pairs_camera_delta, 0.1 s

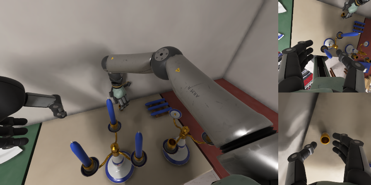R -123 73 768, -1 75 66, 76 43 -48, 43, tips 0 -31 144, 23 30 146, 0 30 146, -23 30 146. L -214 63 259, 1 48 88, 89 -40 21, 64, tips 0 42 145, 23 -40 147, 0 -40 147, -23 -40 147. Base. Camera 620, 0 -75 -66

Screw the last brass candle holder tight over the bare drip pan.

R: position x=+0 y=+12 z=+10 rotation rx=+0.1 ry=-0.1 rz=+0.0 grip=+1 thumb thumb_x=+0 thumb_y=+1 thumb_z=-1 index index_x=+0 index_y=+1 index_z=+0 middle middle_x=+0 middle_y=+1 middle_z=+0 ring ring_x=+0 ring_y=+0 ring_z=+0 | L: position x=+0 y=+0 z=+0 rotation rx=+0.0 ry=+0.0 rz=+0.0 grip=+1 thumb thumb_x=+0 thumb_y=+0 thumb_z=+0 index index_x=+0 index_y=+0 index_z=+0 middle middle_x=+0 middle_y=+0 middle_z=+0 ring ring_x=+0 ring_y=+1 ring_z=+0 | base forward=+0 left=+0 turn_left=+0.0
